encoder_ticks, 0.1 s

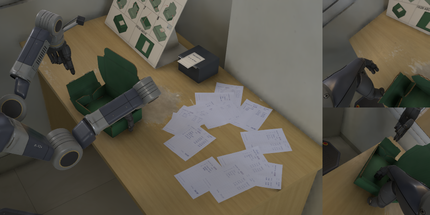R joints -6 47 4 54 35 -103 -90, 544 -66 17, 1 1 -100, -18 98 1, 61, tips 15 9 125, 24 85 125, 6 85 125, -10 40 66, -22 40 60. L joints -50 51 59 102 -62 -102 51, 482 201 108, 12 -33 -94, -16 -94 31, 51, tips 15 -14 125, 24 -80 126, 7 -80 126, -10 -40 66, -21 -39 59. Torso joints 493. Base. Camera 64 -1042 1060, 41 62 -67, 84 -55 0
1981,2587,2099,2661,2446,873,1021,61,15,9,125,24,85,125,6,85,125,-10,40,66,-22,40,60,1483,2634,2721,3205,1345,884,2632,51,15,-14,125,24,-80,126,7,-80,126,-10,-40,66,-21,-39,59,493,0,0,2048

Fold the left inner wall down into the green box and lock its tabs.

1980,2584,2092,2654,2432,880,1023,60,15,9,125,24,83,125,6,85,126,-10,40,65,-21,40,60,1503,2632,2746,3214,1385,898,2620,48,15,-15,125,24,-78,126,7,-77,126,-10,-40,65,-21,-39,59,492,0,0,2048
